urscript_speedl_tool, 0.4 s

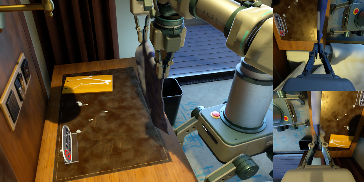R 19 308 757, 3 99 -12, -98 0 -22, 3. L 66 305 521, -3 99 15, 98 0 21, 3. Base. Camera 1090, 0 58 82, 100 1 0

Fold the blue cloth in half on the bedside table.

speedl(in_tool([0.000, 0.000, 0.000, 0.00, 0.00, 0.00]), a=5) # right
rq_move(249) # right
speedl(in_tool([0.000, 0.000, 0.000, 0.00, 0.00, 0.00]), a=5) # left
rq_move(254) # left
set_base([0.000, 0.000, 0.000])
